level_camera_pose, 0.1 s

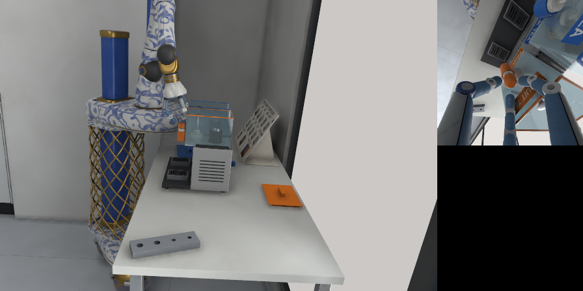R -124 348 1328, 25 97 1, 97 -25 3, 34, tips 0 -25 146, 22 12 147, -22 13 147. Base. Camera 1349, 3 32 95, 100 -9 0
R469587582525597501597475503034t500500500i500500500m500500500 B500500500

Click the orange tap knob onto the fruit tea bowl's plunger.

R469587582525597501597475503031t500502500i497499500m502499500
